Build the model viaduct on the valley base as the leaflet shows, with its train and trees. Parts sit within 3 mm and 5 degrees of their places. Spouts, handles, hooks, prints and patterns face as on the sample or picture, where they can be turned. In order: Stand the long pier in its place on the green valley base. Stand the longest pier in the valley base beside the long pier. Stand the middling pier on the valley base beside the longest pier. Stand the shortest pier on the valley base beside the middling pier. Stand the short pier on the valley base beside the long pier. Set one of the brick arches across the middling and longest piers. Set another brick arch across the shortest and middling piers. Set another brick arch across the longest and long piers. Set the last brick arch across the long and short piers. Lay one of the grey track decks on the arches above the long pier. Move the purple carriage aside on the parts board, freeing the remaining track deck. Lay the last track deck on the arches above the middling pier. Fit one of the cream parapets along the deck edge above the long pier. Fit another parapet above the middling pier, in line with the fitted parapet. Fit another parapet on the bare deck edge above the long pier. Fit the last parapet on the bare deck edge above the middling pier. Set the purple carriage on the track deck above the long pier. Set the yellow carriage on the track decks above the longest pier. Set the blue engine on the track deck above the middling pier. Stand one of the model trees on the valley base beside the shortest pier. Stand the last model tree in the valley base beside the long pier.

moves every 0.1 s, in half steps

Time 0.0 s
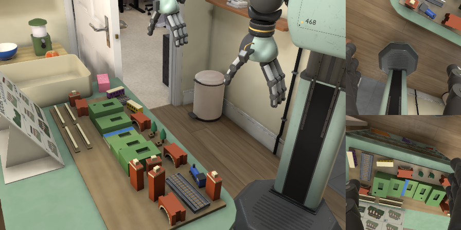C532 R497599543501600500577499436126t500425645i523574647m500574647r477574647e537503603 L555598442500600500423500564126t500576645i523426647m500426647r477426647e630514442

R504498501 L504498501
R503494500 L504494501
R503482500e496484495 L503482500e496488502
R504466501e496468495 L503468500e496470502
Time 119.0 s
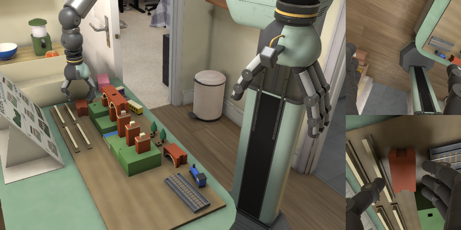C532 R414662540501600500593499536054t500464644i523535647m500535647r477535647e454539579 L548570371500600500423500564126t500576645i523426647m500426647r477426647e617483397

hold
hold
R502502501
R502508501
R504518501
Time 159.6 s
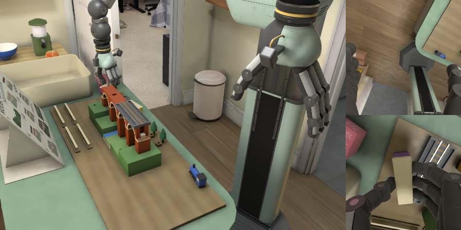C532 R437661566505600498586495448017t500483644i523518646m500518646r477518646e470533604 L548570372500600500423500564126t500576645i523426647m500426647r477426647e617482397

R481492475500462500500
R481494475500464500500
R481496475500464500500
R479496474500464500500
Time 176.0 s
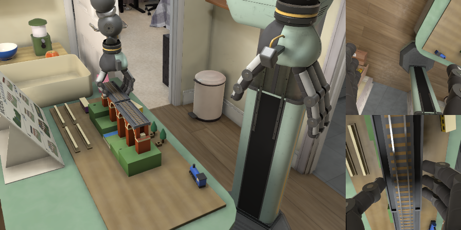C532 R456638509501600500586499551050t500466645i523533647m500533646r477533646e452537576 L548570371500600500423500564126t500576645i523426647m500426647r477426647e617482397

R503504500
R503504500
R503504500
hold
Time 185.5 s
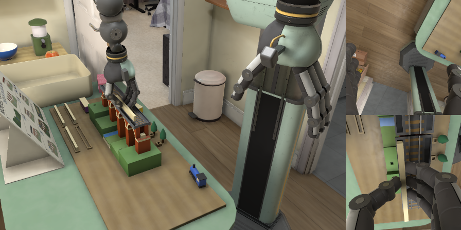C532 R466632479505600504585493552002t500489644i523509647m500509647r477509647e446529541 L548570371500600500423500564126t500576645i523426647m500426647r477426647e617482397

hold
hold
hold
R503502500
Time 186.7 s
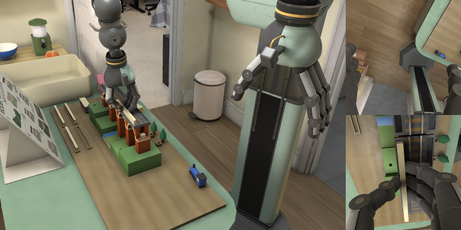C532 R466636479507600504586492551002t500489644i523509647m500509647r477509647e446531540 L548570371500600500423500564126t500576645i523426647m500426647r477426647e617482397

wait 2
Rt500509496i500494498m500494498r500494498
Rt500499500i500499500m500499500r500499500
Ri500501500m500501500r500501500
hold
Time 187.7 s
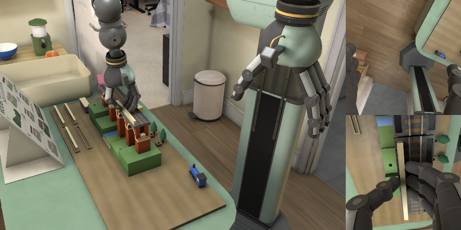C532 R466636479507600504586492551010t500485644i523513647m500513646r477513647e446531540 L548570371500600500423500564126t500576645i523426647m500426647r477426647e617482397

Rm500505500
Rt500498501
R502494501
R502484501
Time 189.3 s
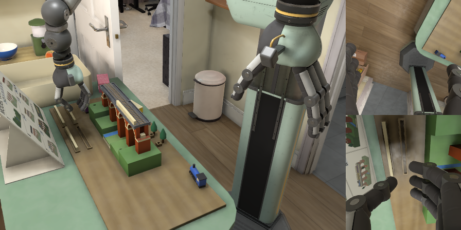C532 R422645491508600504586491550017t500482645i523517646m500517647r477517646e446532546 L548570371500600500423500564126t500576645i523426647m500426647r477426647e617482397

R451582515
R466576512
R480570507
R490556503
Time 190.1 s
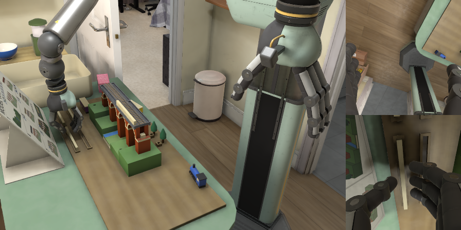C532 R415667494507600504586492550017t500482645i523517646m500517647r477517646e448547536 L548570371500600500423500564126t500576645i523426647m500426647r477426647e617482397

hold
R503498500
hold
R503500500
R502506501
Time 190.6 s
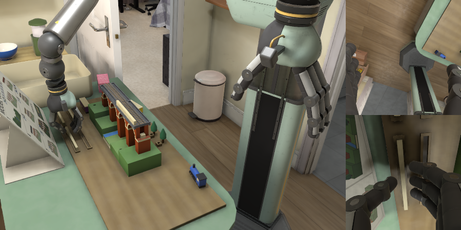C532 R415668493507600504586492550017t500482645i523517646m500517647r477517646e448547535 L548570371500600500423500564126t500576645i523426647m500426647r477426647e617482397

R502514501503500500500
R502522501
R503524500
R503518502
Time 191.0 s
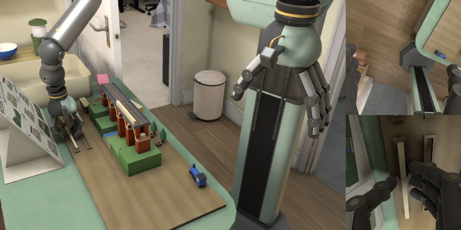C532 R414673493508600505586491550017t500482645i523517646m500517647r477517646e449551532 L548570371500600500423500564126t500576645i523426647m500426647r477426647e617482397

R504508501
R503500502
hold
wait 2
Rt500504500i500497500m500496500r500497500
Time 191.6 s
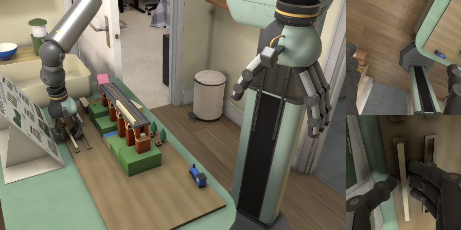C532 R414673493507600505586491550017t500482645i523517646m500517647r477517646e450552532 L548570371500600500423500564126t500576645i523426647m500426647r477426647e617482397

Rt500505500i500496500m500495500r500496500
Rt500505500i500496500m500495500
Rt500505500i500496500m500495500r500496500
Rt500505500i500496500m500495500r500496500
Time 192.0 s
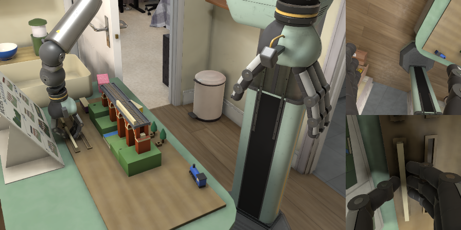C532 R414673493507600505586491550006t500487645i523512646m500511647r477512646e450552532 L548570371500600500423500564126t500576645i523426647m500426647r477426647e617482397

Rt500505500i500496500m500494500r500496500
Rt500500499i500495500m500499499r500496500
Rt500502499i500499500m500497499r500499500
Rt500510495i500497498m500494497r500497498
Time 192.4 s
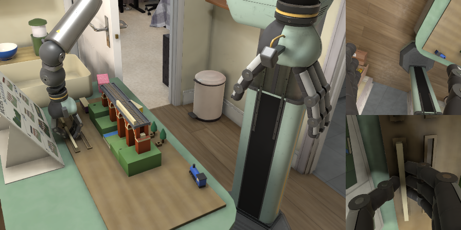C532 R414673494507600505586491550005t500487645i523510647m500510647r477510647e450552532 L548570371500600500423500564126t500576645i523426647m500426647r477426647e617482397

Rt500518492i500494497m500490496r500493497
Rt500522489i500490496m500488495r500490496
Ri500490496m500487495r500490496
hold
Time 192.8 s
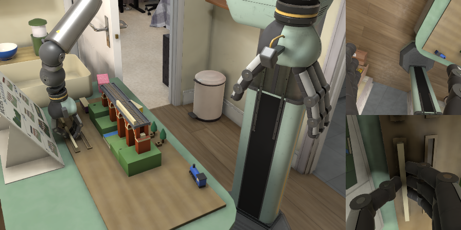C532 R414673493508600505586491550002t500490645i523510646m500510647r477510646e450552532 L548570371500600500423500564126t500576645i523426647m500426647r477426647e617482397

hold
R503490500
R503482500
R503468502
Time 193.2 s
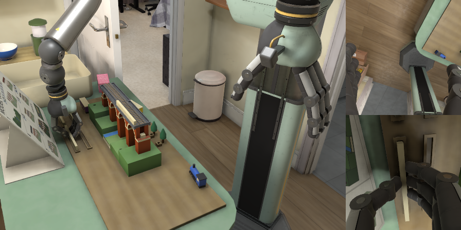C532 R414671493507600505586491550002t500490645i523510646m500510647r477510646e449551532 L548570371500600500423500564126t500576645i523426647m500426647r477426647e617482397

R508452503
R509434504
R516422509
R523412513
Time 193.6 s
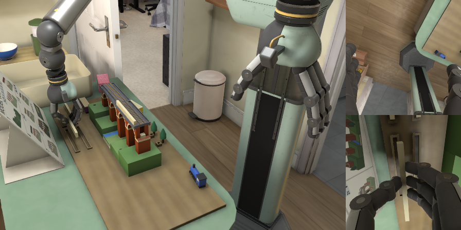C532 R416657495507600505586491550002t500490645i523510646m500510647r477510646e447542540 L548570371500600500423500564126t500576645i523426647m500426647r477426647e617482397

R532406517498500499500e493444552
R541404522
R551410529500500500500
R562420535
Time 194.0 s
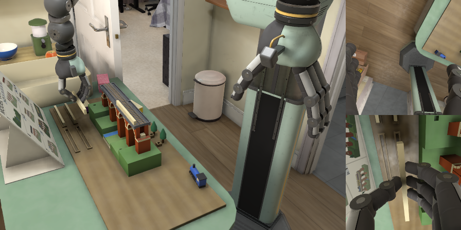C532 R426637500507600504586492550002t500490645i523510646m500510647r477510646e447531555 L548570371500600500423500564126t500576645i523426647m500426647r477426647e617482397

R566432538500498500500
R570448541
R571466539500500500500
R564488534
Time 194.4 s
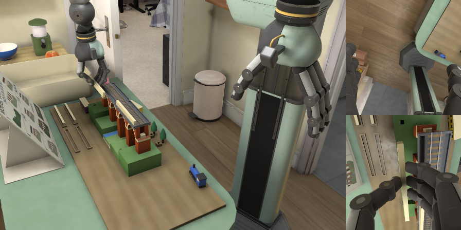C532 R440627508506600503586493551002t500490645i523510646m500510647r477510646e450528571 L548570372500600500423500564126t500576645i523426647m500426647r477426647e617482397

R554504531500500500500
R539518522
R523526513
R511522506
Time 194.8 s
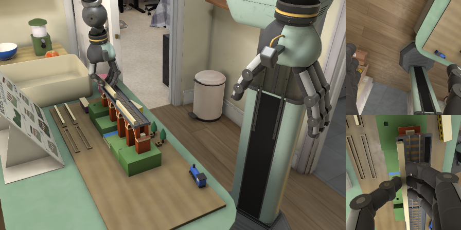C532 R447632512506600503586493551002t500490645i523510646m500510647r477510646e452530577 L548570371500600500423500564126t500576645i523426647m500426647r477426647e617482397

R504514501
R503506500
hold
hold
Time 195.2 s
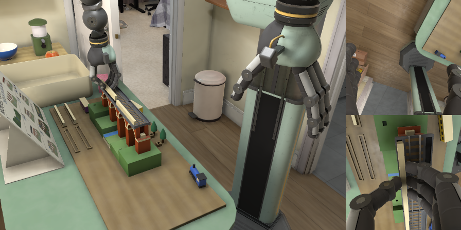C532 R447633512506600503586493551002t500490645i523510646m500510647r477510646e452531576 L548570371500600500423500564126t500576645i523426647m500426647r477426647e617482397

hold
R503500500502500497500
R501502498504500495500
R500504500504500495500e493492480
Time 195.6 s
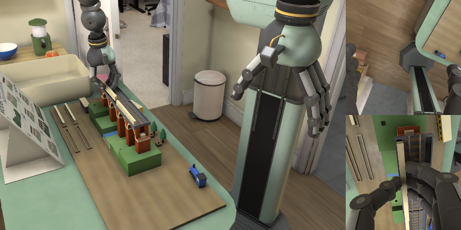C532 R447634512509600505586490551002t500490645i523510646m500510647r477510646e451531575 L548570371500600500423500564126t500576645i523426647m500426647r477426647e617482397

R502504501t500519490i500489495m500487494r500489495
R503504500
R504504501
R503502500
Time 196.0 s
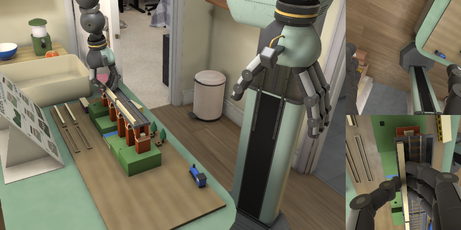C532 R447635512509599506586489551002t500490645i523510646m500509647r477510646e451530573 L548570371500600500423500564126t500576645i523426647m500426647r477426647e617482397

hold
R503500500
hold
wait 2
Rt500510496i500495498m500493498r500495498
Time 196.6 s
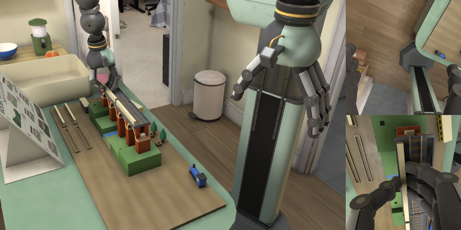C532 R447636512509599506586489551002t500490645i523510646m500509647r477510646e451530573 L548570371500600500423500564126t500576645i523426647m500426647r477426647e617482397

Rt500501500i500499500m500499500r500499500
Rt500499500i500501500m500501500r500501500
hold
Rt500500499i500501499m500501499r500501499
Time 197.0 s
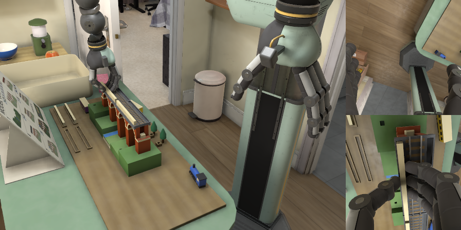C532 R447636512509599505586489551006t500488645i523511646m500511647r477511646e451530573 L548570371500600500423500564126t500576645i523426647m500426647r477426647e617482397

Rt500499499
Rt500495500i500505500m500505500r500505500
Rt500493500i500506501m500506500r500506501
hold
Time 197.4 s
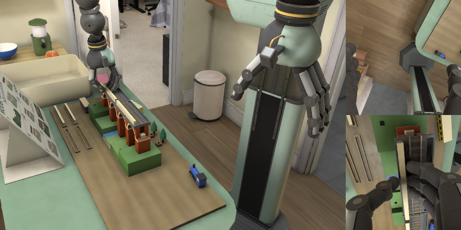C532 R447636512509599505586489551013t500484645i523515646m500515647r477515646e451530573 L548570371500600500423500564126t500576645i523426647m500426647r477426647e617482397

Rt500497500i500502501m500502500r500502501
hold
hold
R502492501
R502484501
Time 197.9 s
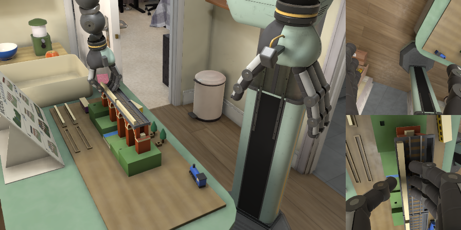C532 R447635512509599506586489551018t500481645i523517647m500517647r477517647e451530573 L548570371500600500423500564126t500576645i523426647m500426647r477426647e617482397

R496472502
R484462508
R462464516
R437478527
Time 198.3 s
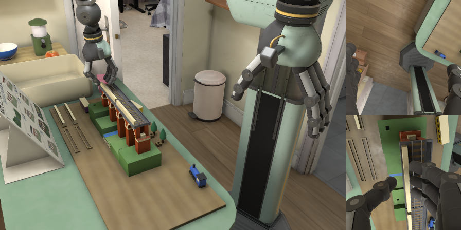C532 R442629514509599505586489550018t500481645i523517647m500517647r477517647e452529576 L548570371500600500423500564126t500576645i523426647m500426647r477426647e617482397

R416496534499500502500
R404510540
R400520542
R401530540500500503500
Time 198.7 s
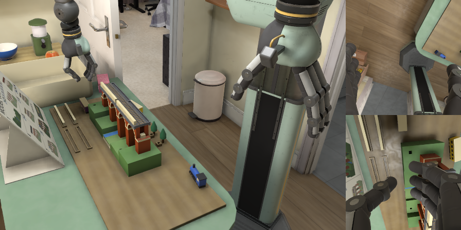C532 R422630522509599505586490550018t500481645i523517647m500517647r477517647e452530576 L548570372500600500423500564126t500576645i523426647m500426647r477426647e617482397

R410542535e486504456
R415554536
R420562532
R430574529
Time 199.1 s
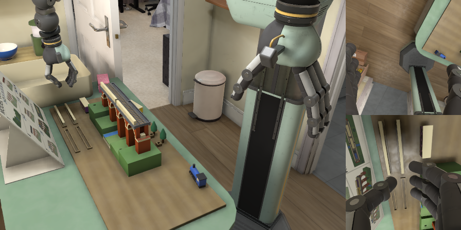C532 R402642529509600505586490551018t500481645i523517647m500517647r477517647e448533565 L548570371500600500423500564126t500576645i523426647m500426647r477426647e617482397

R443580522499500504500
R459582517
R476574512
R488562509
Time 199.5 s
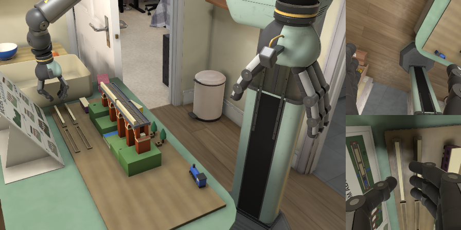C532 R392660533508600505586491551018t500481645i523517647m500517647r477517647e447545551 L547570371500600500423500564126t500576645i523426647m500426647r477426647e617482397

R496544505
R502526501
R503512500
R503504500
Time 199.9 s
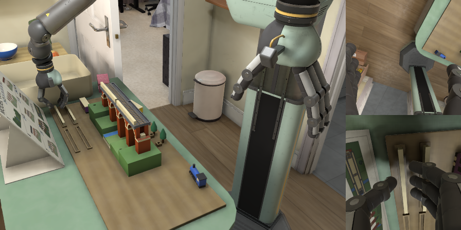C532 R391667533507600504586492551018t500481645i523517647m500517647r477517647e448551546 L548570371500600500423500564126t500576645i523426647m500426647r477426647e617482397

hold
hold
hold
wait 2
R506494499
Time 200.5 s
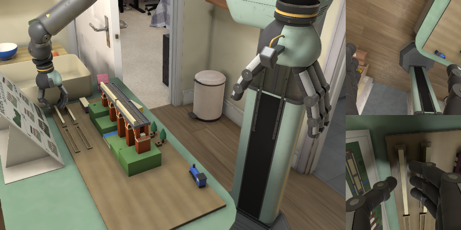C532 R391667533507600504586492551018t500481645i523517647m500517647r477517647e449552546 L548570371500600500423500564126t500576645i523426647m500426647r477426647e617482397

hold
R504496501
hold
hold
R504502501
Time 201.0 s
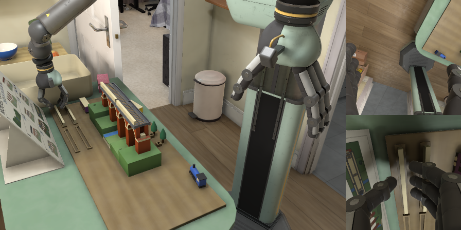C532 R391667533507600504586492551018t500481645i523517647m500517647r477517647e448551547 L548570371500600500423500564126t500576645i523426647m500426647r477426647e617482397

R506510499498500499500
R506520499
R503524500500500500500
R503520500
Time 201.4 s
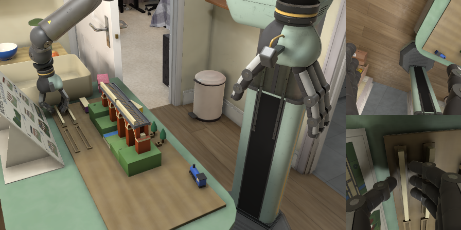C532 R391672533508600504586491551018t500481645i523517647m500517647r477517647e450556543 L548570371500600500423500564126t500576645i523426647m500426647r477426647e617482397

R503512502
hold
R504498501
hold
hold
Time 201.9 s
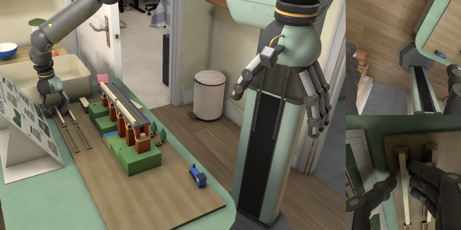C532 R391673533508600504586491551018t500481645i523517647m500517647r477517647e451558541 L548570372500600500423500564126t500576645i523426647m500426647r477426647e617482397

Rt500502500i500497500m500497500r500497500
Rt500505500i500494500m500494500r500494500
Rt500505500i500494500r500494500
Rt500505500i500493500m500494500r500493500
Rt500505500i500493500m500494500r500493500
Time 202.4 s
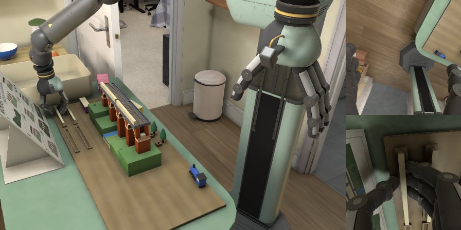C532 R391673533508600504586491551008t500486645i523511647m500511647r477511647e450558541 L548570371500600500423500564126t500576645i523426647m500426647r477426647e617482397

Rt500505500i500493499m500494499r500493499
Rt500504498i500496498m500497498r500496498
Rt500511495i500493496m500494497r500493496
Rt500519490i500489494m500491495r500489494
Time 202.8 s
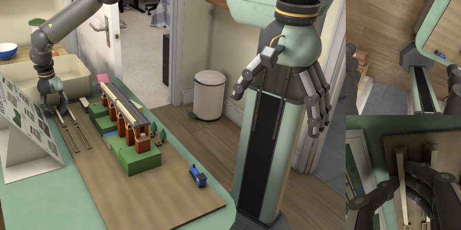C532 R391673533508600504586491551004t500487645i523509647m500509647r477509647e451558541 L548570372500600500423500564126t500576645i523426647m500426647r477426647e617482397

Rt500520489i500487494m500489495r500488494
Rt500519490r500487494
R503496500t500518491
Rm500488495
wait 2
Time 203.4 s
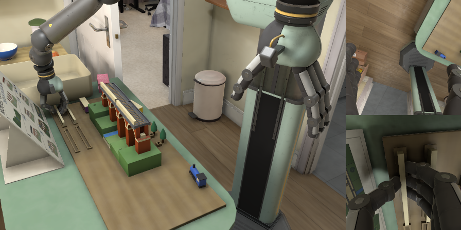C532 R392674533508600504586491551002t500489644i523509647m500509647r477509647e451558541 L548570372500600500423500564126t500576645i523426647m500426647r477426647e617482397

R503488500
R504480498
R507466498
R511450499
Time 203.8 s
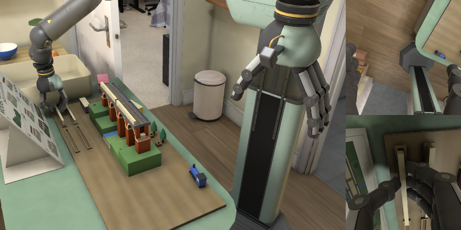C532 R392670533508600504586491551002t500489644i523509647m500509647r477509647e449554544 L548570371500600500423500564126t500576645i523426647m500426647r477426647e617482397

R520434493
R533424487
R547418478
R557416471
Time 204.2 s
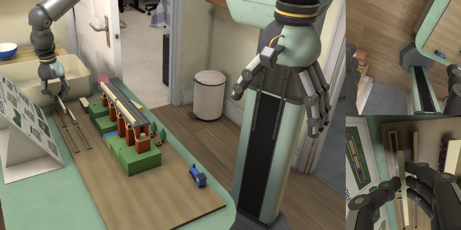C532 R397655530507600504586492551002t500489644i523509647m500509647r477509647e448540558 L548570372500600500423500564126t500576645i523426647m500426647r477426647e617482397

R568422464
R573430460
R580438455
R585446454
